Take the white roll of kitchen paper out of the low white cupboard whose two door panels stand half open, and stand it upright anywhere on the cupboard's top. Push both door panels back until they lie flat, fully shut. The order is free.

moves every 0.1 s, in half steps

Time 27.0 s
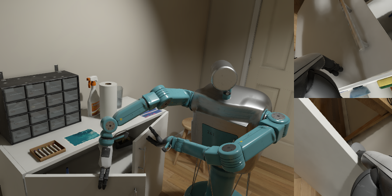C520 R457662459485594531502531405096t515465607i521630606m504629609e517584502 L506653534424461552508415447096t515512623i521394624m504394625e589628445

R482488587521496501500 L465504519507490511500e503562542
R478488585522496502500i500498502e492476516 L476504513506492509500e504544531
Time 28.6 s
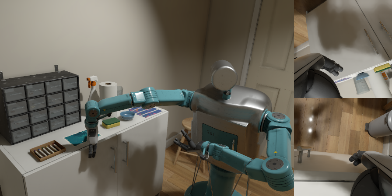C520 R432653507478568570507573432096t515465607i521629608m504630609e502592514 L547641508423454545516419444096t515512623i521394624m504394625e621622414

R491500506502498501500 L518496490
R496500502
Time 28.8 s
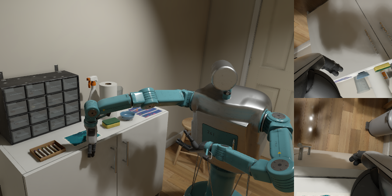C520 R431653508477567571507573433096t515465607i521629608m505630609e501593515 L549641506424454545516419444096t515512623i521394624m504394625e624621413

hold
hold
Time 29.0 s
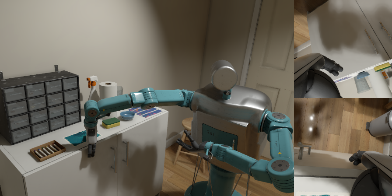C520 R431653508477567571508574433096t515465607i521629608m505630609e501593515 L549641507424454545516419444096t515512623i521394624m504394625e624622413

R518494494
R537486485
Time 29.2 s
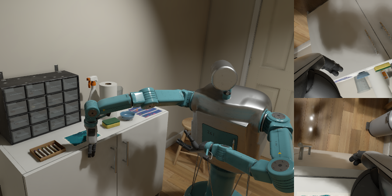C520 R432652507477567571508574433096t515465607i521629608m504630609e503591514 L549641507424454545516419444096t515512623i521394624m504394625e624622413

R559474477
R572470474e569432460
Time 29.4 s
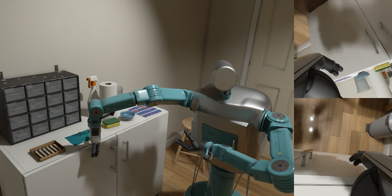C520 R438650505477567571507574433096t515465607i521629608m504630609e509586509 L549641507424454545516419444096t515512623i521394624m504394625e624622413

R581468472e568424474
R581468472e558428489 Le502500501
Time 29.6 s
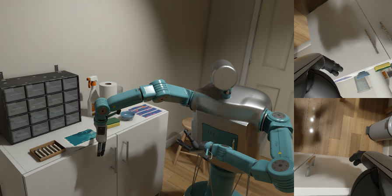C520 R444647503477567571507574433096t515465607i521629608m504630609e517577506 L549641507424454545516419444096t515512623i521394624m504394625e624622413

R563476478e544446497
R543484484e528462503
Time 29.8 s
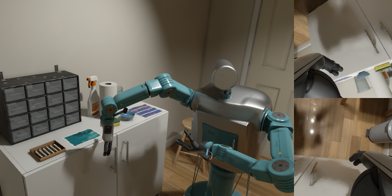C520 R454644500477567571507574433096t515465607i521629608m504630609e522571506 L549641507424453545516419444096t515512623i521394624m504394625e624622413

R521492492501502498500e511482505
R508494498
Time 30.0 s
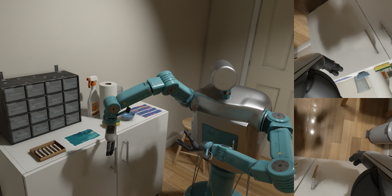C520 R456642499477567571507574433096t515465607i521629608m504630609e524569506 L549641507424453545516419444096t515512623i521394624m504394625e624622413

hold
hold
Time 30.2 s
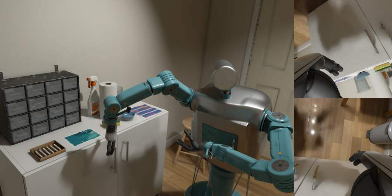C520 R456643499477566571507574433096t515465607i521629608m504630609e523569506 L549641507424454545516419444096t515512623i521394624m504394625e624622413

hold
R500500500
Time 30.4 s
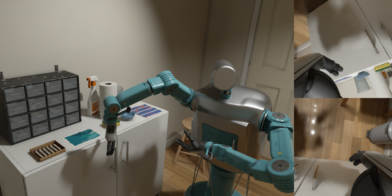C520 R457642499478566571507574433096t515465607i521629608m504630609e523569506 L549641507424454545516419444096t515512623i521394624m504394625e624622413

hold
hold
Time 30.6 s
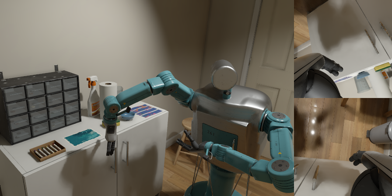C520 R456643499478566571507574433096t515465607i521629608m504630609e523569506 L549641507424454545516419444096t515512623i521394624m504394625e624622413

hold
hold
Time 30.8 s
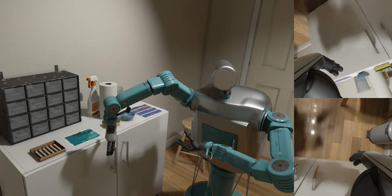C520 R456643499478567571507574433096t515465607i521629608m504630609e523569506 L549641507424454545516419444096t515512623i521394624m504394625e624622413

hold
hold
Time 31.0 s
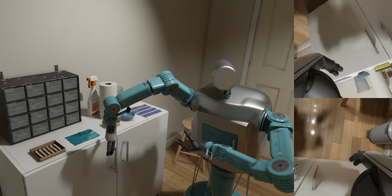C520 R456643499478567571507574433096t515465607i521629608m504630609e523569506 L549641507424454545516419444096t515512623i521394624m504394625e624622413

hold
hold
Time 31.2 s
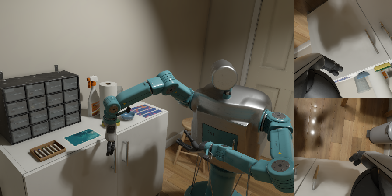C520 R456643499478567571507574433096t515465607i521629608m504630609e523569506 L549641507424454545516419444096t515512623i521394624m504394625e624622413

done
